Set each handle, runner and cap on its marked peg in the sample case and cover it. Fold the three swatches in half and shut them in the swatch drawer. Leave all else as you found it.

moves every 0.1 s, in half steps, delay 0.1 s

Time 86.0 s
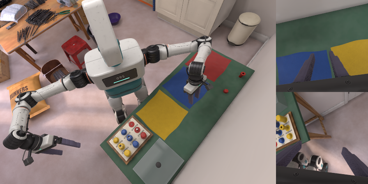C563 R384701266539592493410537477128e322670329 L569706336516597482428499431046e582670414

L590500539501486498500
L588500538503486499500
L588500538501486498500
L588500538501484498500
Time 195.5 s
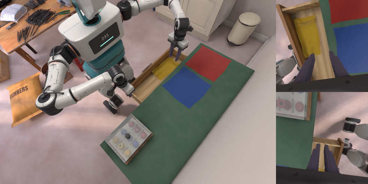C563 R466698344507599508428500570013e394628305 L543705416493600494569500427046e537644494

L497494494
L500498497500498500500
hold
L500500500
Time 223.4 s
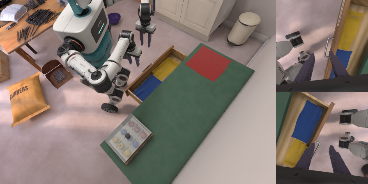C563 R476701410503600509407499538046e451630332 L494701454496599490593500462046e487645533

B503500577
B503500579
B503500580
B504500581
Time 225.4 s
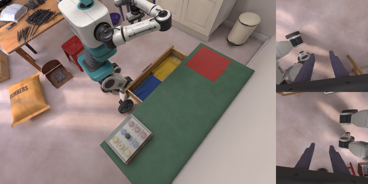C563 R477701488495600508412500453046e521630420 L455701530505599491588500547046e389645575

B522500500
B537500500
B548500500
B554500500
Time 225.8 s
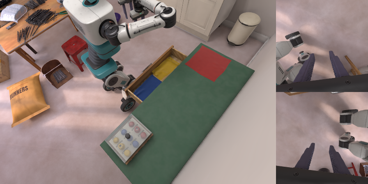C563 R488701498495600509412500453046e532630429 L466701539505599491588500547046e400645584

B555500500
B550500499
B540500499
B527500500
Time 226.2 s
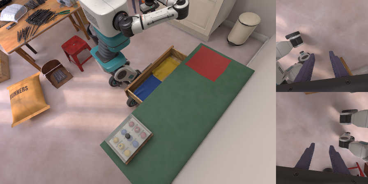C563 R506701512495600508412499453046e549630443 L484701553504599490589501547046e418645598

B512500500
B503500497
B501500490
B505500482
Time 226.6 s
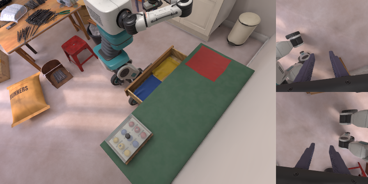C563 R509701513495600508411500454046e552630443 L487701555505599490589500545046e422645601

B509500474
R503500500500502500500 B512500466
B514499458
L501500498 B516499451
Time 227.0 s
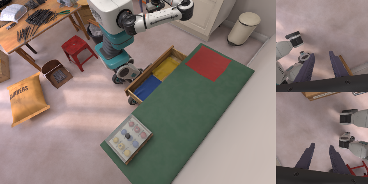C563 R516701507496600509407500464046e552630434 L499701551504599490593500536046e439645604

B518499445
B519499439
B521499434
L501500498 B522499430
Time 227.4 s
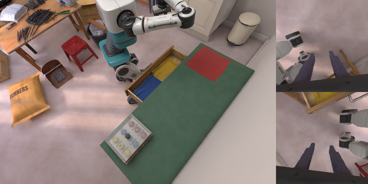C563 R527701497498600509402500480046e551630421 L518701543502599490598500521046e462645604

B523499427
B524498424
B525498421
R500500498 B526498420
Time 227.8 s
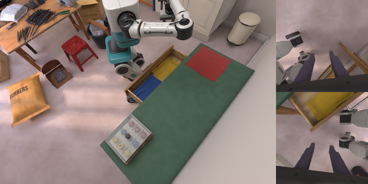C563 R541701476500600510400500506046e543630394 L543701523499599489600500494046e510645596

B526498420
B525498420
B525498422
B524498424
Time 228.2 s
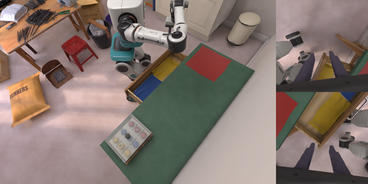C563 R548701454503600510405500530046e530630374 L562701499496599490595500470046e548645578

B523499427
B522499431
B521499436
B519499441
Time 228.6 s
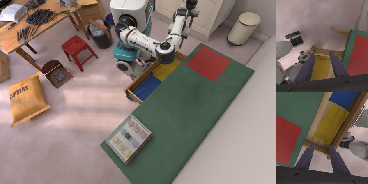C563 R550701434505600509413500550046e515630360 L574701475494599491587501450046e577645555

B517499447
B514499453
B512499460
R501500502 L501500502 B510500468
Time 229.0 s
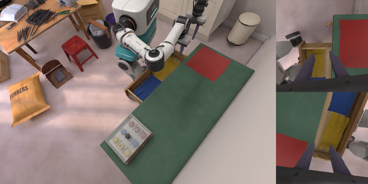C563 R548701420506600508422500563046e503630352 L578701457493599492578500438046e593645535

B508500476
B505500484
B503500492
hold
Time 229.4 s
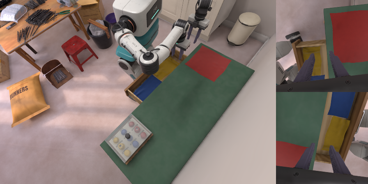C563 R548701415506600508425500567046e499630350 L579701450493599492575500433046e598645528

L501500502
hold
hold
hold
R516504496 L516504496
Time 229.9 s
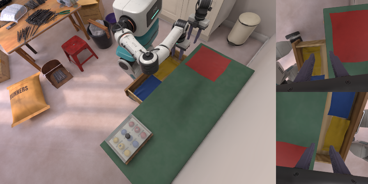C563 R548701415506600508425500567046e499630350 L579701451493599492575500433046e598645528

R533510493 L535510492
R552518490500502500500 L553518489
R567522486 L569522485500502500500
R580524483 L582524480
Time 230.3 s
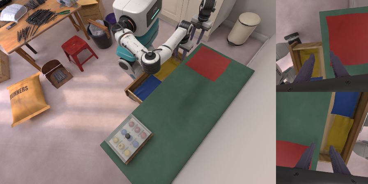C563 R557704414506600507426499567046e504633353 L588704449492599493575501433046e598647527

R586526482 L589524479499502498500
R590526480501502497500 L591526479499502498500
R590528480 L593528478
R588534481499502498500 L590532478499502498500
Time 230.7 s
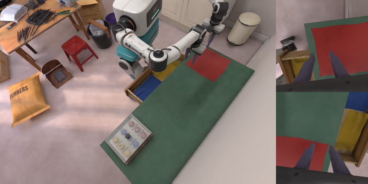C563 R576709409506599508426499568046e513637360 L608709444492599493573501432046e598649521

R582542482499502498500 L584540479
R564550483 L567548481
R544554485 L548554483
R528552489 L529552486
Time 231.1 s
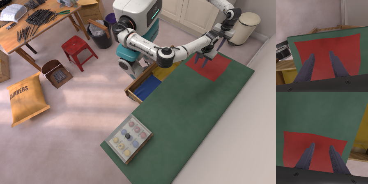C563 R591720406506600508427499568046e521644368 L625719440492599493573501431046e597652511

R518546492 L518546490
R509536495 L510538492
R504526498 L504528495
R504512498 L502512499
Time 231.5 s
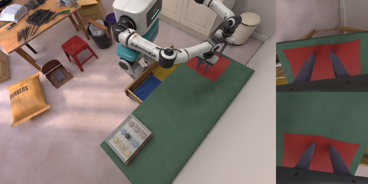C563 R595729404506599508427500568046e522649370 L628729438493599492573500432046e596656508

hold
R500500500 L500500500
hold
hold
R498502501500502500500 L499504498500502500500
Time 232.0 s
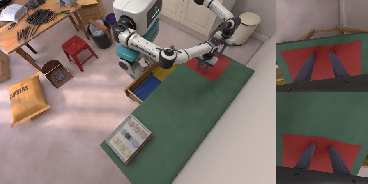C563 R595730404507599508427500568046e522649370 L628730438493599492573500432046e596656508

R498506501 L499508498
L499508498
R500504500
hold
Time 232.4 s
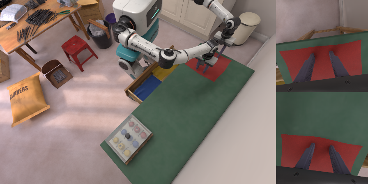C563 R595730404507599507428500569046e522649370 L628730438493599492572500431046e596656507

R500506500
hold
hold
R500508500
L500506500
hold
hold
R500506500502500499497 L499506498501500502497
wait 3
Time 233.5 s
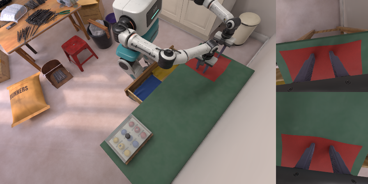C563 R595730404508599508428500569044e522649370 L628730438493600493572500431046e596656507

R500508500500500500497
L500508500500500500497
R500506500501500502497
L498508501499500503497
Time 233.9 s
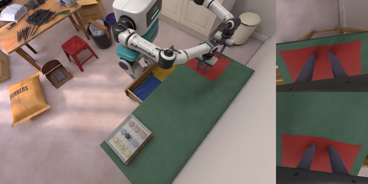C563 R595730404508599508428500569039e522649370 L628730438494600493572500431041e596656507

R502508499500500500497
L500506500500500500497
R500506500500500500497
L500508500501500502497
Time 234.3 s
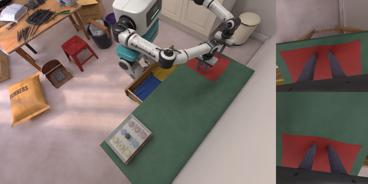C563 R595730404508599508428500569034e522649370 L628730438493599493572500431036e596656507

R500508500500500500497
L500508500500500500497
R500508500501500502497
L498508501501498502497
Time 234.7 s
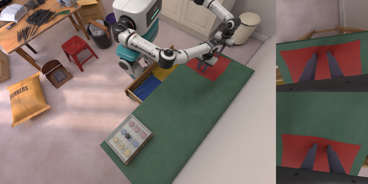C563 R595730404508599508428500569029e522649370 L628730437493600493572500431031e596656507

R500508500500500500497
L501506502498500501497
R498508501500500500497
L499506503501500502497
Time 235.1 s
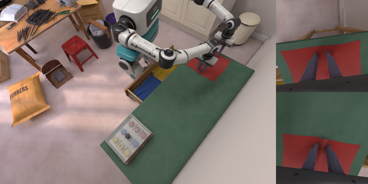C563 R595730404508599508428500569024e522649370 L628730437493599492572499431026e596656507

R500510500501500502497
L500506500500500500497
R500508500500500500497 L500508500
L501508502500500500497
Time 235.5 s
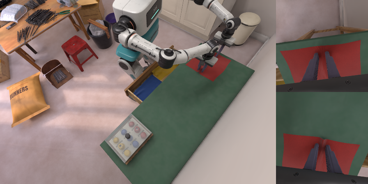C563 R595730404507599508428500569020e522649370 L628730437493599492572500431021e596656507

R500510500500500500497
L501508502501500502497
R500508500501500502497
L502508499500498500497
